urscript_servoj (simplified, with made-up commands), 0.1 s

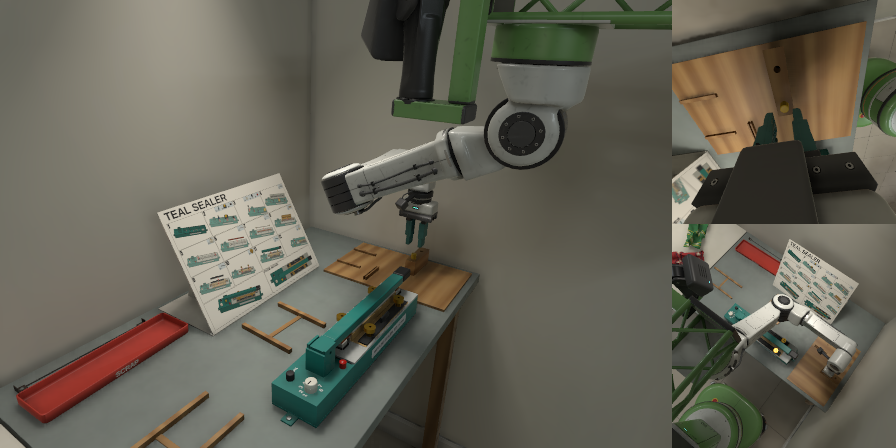R joints -4 63 91 96 -63 -92 -1, 623 -343 108, 0 0 -100, -100 0 0, 26. Torso joints 486. Base. Camera 208 762 617, 49 -79 -37, -84 -54 3
servoj([-0.0727, 1.0950, 1.5812, 1.6738, -1.0961, -1.6068, -0.0243])
rq_move(186)
set_torso([0.486])
set_base([0.000, 0.000, 0.0000])

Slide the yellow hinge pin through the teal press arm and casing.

servoj([-0.0711, 1.0888, 1.5854, 1.6678, -1.0895, -1.6009, -0.0221])
set_base([0.000, 0.000, -0.0002])
